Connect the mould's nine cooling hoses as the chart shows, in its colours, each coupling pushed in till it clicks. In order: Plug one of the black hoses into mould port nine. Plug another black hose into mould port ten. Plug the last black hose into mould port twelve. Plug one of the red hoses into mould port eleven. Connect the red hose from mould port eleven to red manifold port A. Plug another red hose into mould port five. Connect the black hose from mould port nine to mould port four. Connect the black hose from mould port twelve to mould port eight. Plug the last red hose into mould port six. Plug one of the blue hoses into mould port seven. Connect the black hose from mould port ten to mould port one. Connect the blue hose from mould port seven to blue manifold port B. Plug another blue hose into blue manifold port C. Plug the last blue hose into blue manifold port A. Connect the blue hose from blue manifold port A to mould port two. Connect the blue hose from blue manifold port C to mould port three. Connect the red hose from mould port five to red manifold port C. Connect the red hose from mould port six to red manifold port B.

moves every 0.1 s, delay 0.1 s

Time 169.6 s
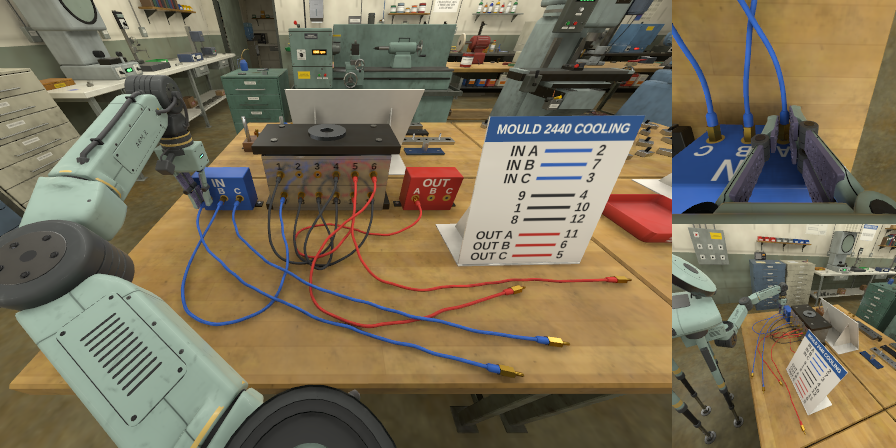C541 R410587373500600498400500498013e421554288 E486541

hold
hold
hold
R499500499500500500510
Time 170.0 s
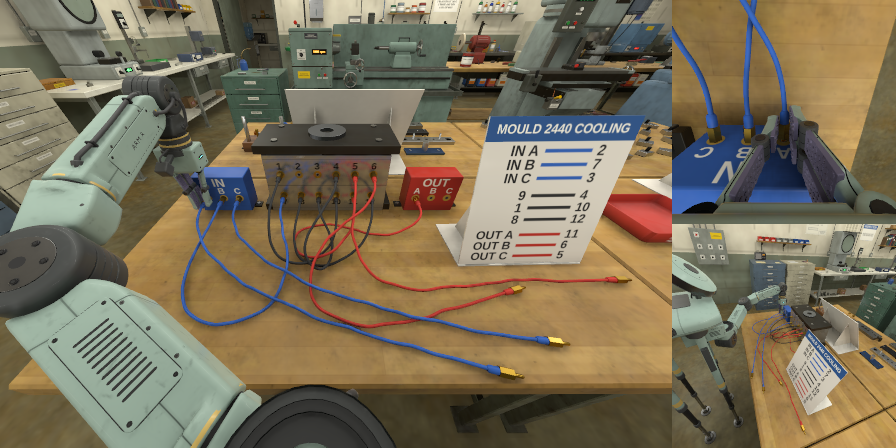C541 R410587372499600500400499498013e420554287 E486541

R499500499500500500509
hold
hold
hold
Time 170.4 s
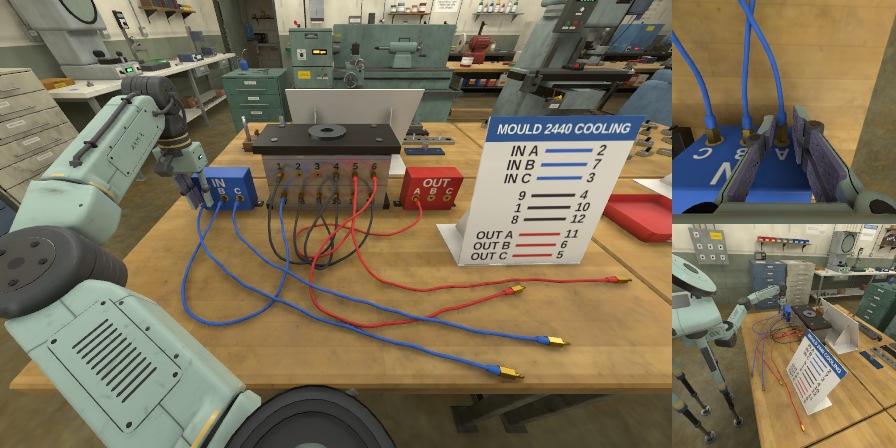C541 R410587372499600500400499498022e420555287 E486541

hold
R501501498500501500500e499497497
R501502496500502500478
hold
R500501499
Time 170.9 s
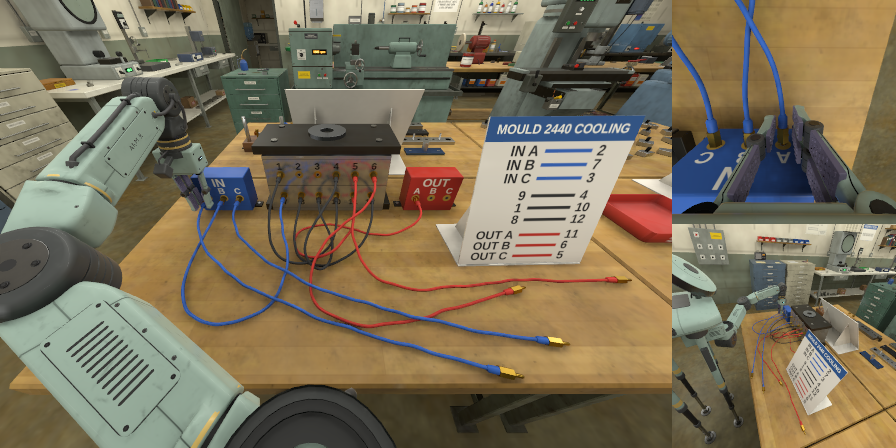C541 R410588371499600500400499500019e419554286 E486541

hold
hold
hold
hold
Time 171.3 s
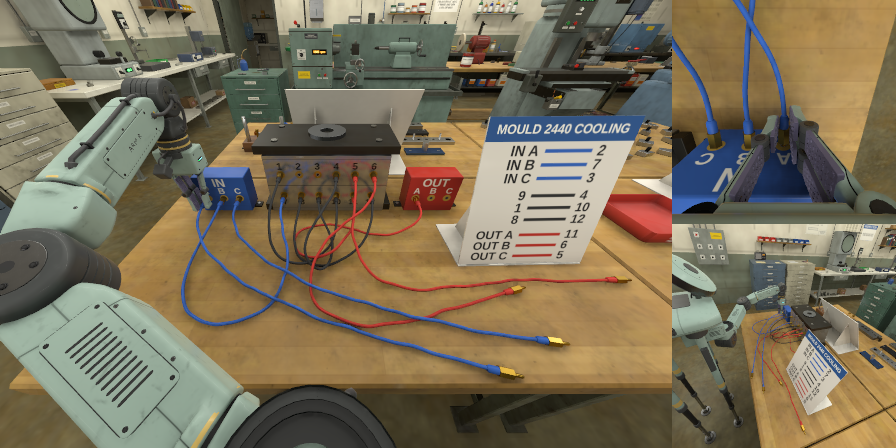C541 R410588371499600500400499500013e419554285 E486541

hold
R500501505
R500501510
R500501513
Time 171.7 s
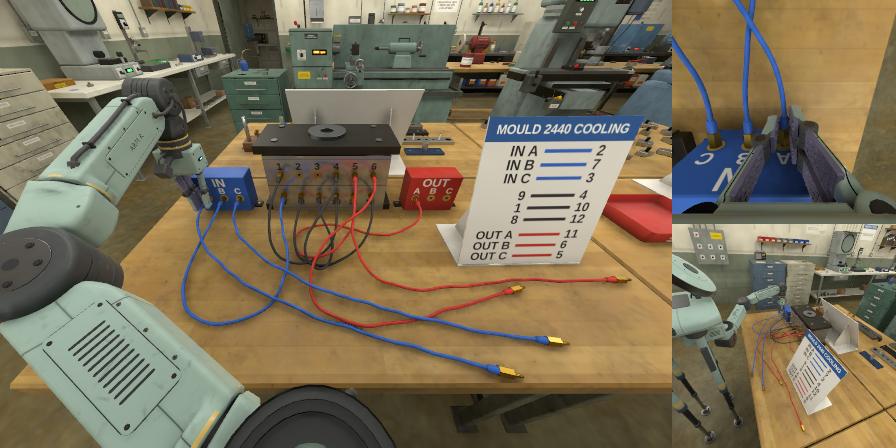C541 R410588371500600499400500500013e419554286 E486541

R500501514502500500500
R500501512
hold
hold
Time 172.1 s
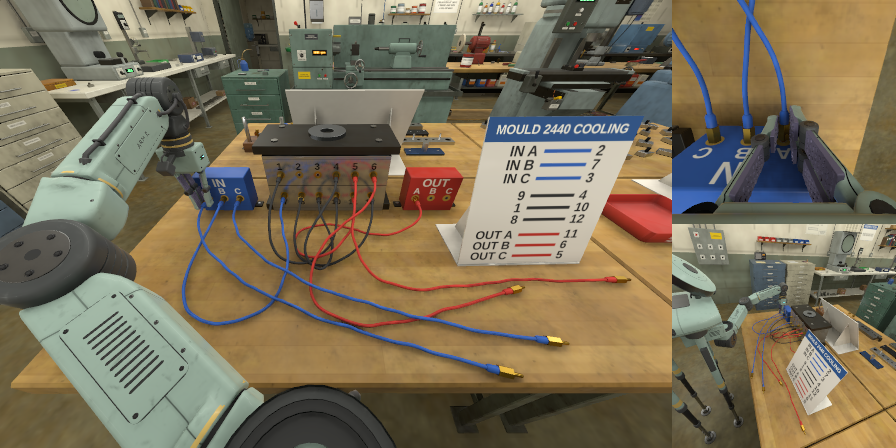C541 R410588373501600498400501500013e421555290 E486541

hold
R500500509503500501510
R500500509503500501509
hold
R499500508500501500500
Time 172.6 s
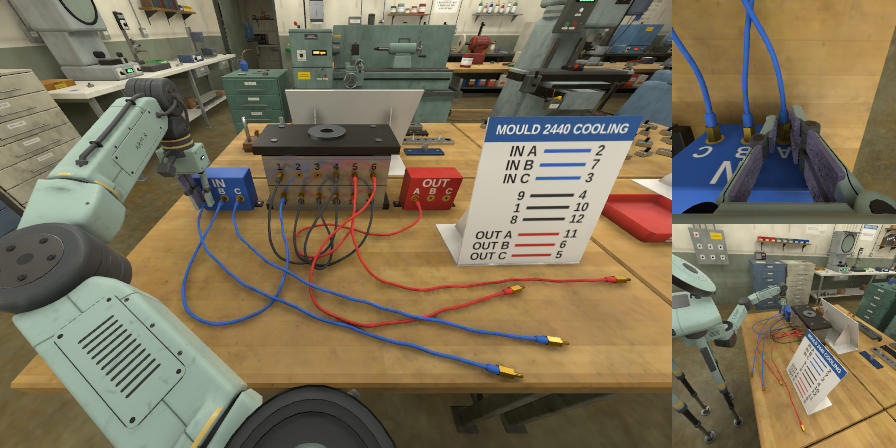C541 R410588374500600500400500499018e420555289 E486541

R499500508
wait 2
R498500504
R497501500500501500479
hold
